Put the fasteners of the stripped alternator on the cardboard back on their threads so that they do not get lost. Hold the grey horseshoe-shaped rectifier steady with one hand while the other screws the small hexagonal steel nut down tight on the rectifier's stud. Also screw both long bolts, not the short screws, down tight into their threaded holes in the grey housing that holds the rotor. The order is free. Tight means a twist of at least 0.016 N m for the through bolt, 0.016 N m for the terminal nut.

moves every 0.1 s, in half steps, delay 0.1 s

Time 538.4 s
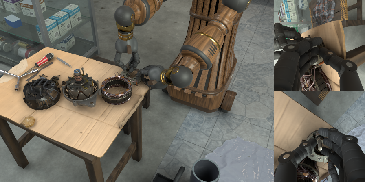C543 R486675478500600500597500526011t500486645i523507647m500515647r477507647e526624553 L503679463445554564534584458000t500507644i523496646m500493647r477491648e585602478

Rt500508497i500500499m500497499r500500499
Rt500510496i500499498m500495498r500499498
R500498500500514500500
R500498500500554500500m500494498
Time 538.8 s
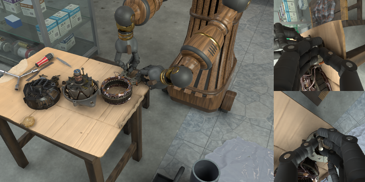C543 R486675478500600500597500524008t500489644i523505645m500515646r477505645e526624553 L503679463445554564534584458000t500507644i523496646m500493647r477492648e585602478

R500498500500586500500t500506498m500493498
R502500501500596500500t500505498
R502500501500598500500
R502500501500598500500
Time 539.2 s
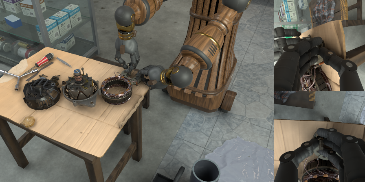C543 R486675478500600500592500462008t500490644i523505644m500515647r477505644e526624554 L503679463445554564534584458000t500507644i523496646m500493647r477492648e585602478

R502500501500598500500
R502500501500598500500
R502500501500598500500
R501498498500600500500
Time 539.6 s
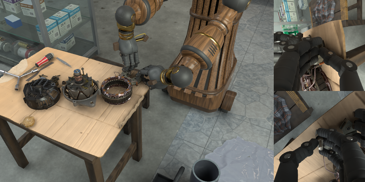C543 R486675479500600500541500409008t500489644i523505644m500515647r477505644e527624554 L503679463445554564534584458000t500507644i523496646m500493647r477492647e585602478

R501498498500600500500
R501500498500598500500
R503500499500598500500
R501498498500598500500
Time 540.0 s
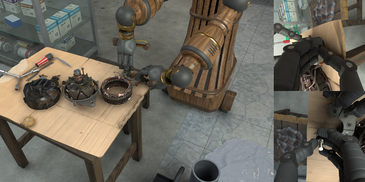C543 R486675479500600500467500406008t500489644i523505644m500515647r477505644e527624554 L503679463445554564534584458000t500507644i523496646m500493647r477492647e586602478

R501500498500598500500
R501500498500598500500
R500500500499598502500m500493497
R498500499499598502500
